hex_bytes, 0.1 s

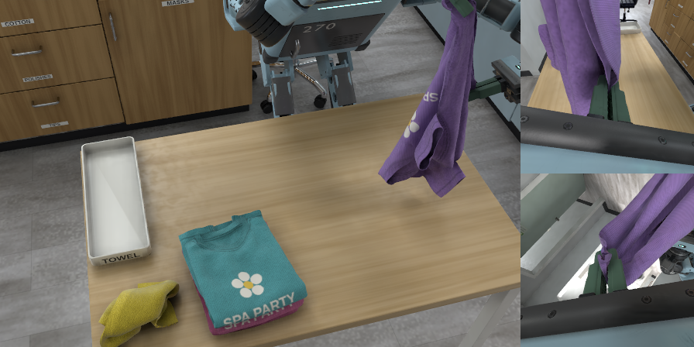R 349 529 842, 65 52 -55, -3 74 67, 5. L 442 769 905, -94 32 -15, -8 23 97, 3. Base. Camera 1828, 1 75 66, 100 -1 0

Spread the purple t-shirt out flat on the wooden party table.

85C8187AF7B1819876F2583280B7DE842781858FBB800800800
